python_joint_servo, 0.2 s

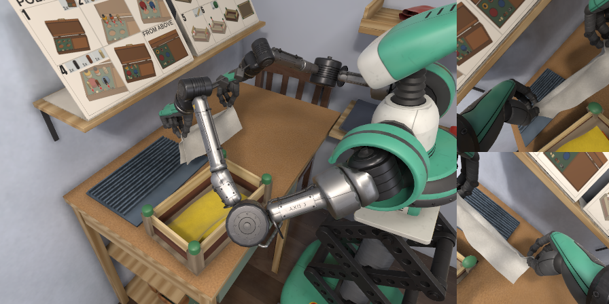R joints 92 7 -61 88 43 -102 59, 560 64 1026, 0 -2 -100, 100 6 0, 0, tips 17 46 122, 23 60 124, 3 45 122, -10 43 56, -22 42 51. L joints 66 46 -21 101 57 -98 14, 573 280 1029, -2 0 -100, -98 21 1, 0, tips 17 -43 123, 23 -57 124, 4 -52 125, -10 -42 56, -22 -41 51. Torso joints 195. Base. Camera 35 800 1585, 44 -62 -65, -81 -58 0
right.servo_j([1.608, 0.130, -1.069, 1.533, 0.756, -1.781, 1.036])
right.gripper.move(0.000)
right.move_thumb(0.017, 0.046, 0.122)
right.move_index(0.023, 0.060, 0.124)
right.move_middle(0.003, 0.045, 0.122)
right.move_ring(-0.010, 0.043, 0.056)
right.move_little(-0.022, 0.042, 0.051)
left.servo_j([1.152, 0.805, -0.373, 1.763, 0.998, -1.711, 0.250])
left.gripper.move(0.000)
left.move_thumb(0.017, -0.043, 0.123)
left.move_index(0.023, -0.057, 0.124)
left.move_middle(0.004, -0.052, 0.125)
left.move_ring(-0.010, -0.042, 0.056)
left.move_little(-0.022, -0.041, 0.051)
torso.move(0.195)
base.move(0.000, 0.000, 0.000)

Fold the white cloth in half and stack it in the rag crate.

right.servo_j([1.679, 0.053, -1.146, 1.427, 0.800, -1.725, 1.084])
right.move_thumb(0.018, 0.063, 0.114)
right.move_index(0.022, 0.053, 0.122)
right.move_middle(0.006, 0.040, 0.119)
right.move_little(-0.022, 0.041, 0.051)
left.servo_j([1.128, 0.855, -0.331, 1.719, 1.032, -1.688, 0.174])
left.move_thumb(0.018, -0.061, 0.114)
left.move_index(0.022, -0.051, 0.122)
left.move_middle(0.005, -0.042, 0.119)
left.move_little(-0.021, -0.041, 0.051)
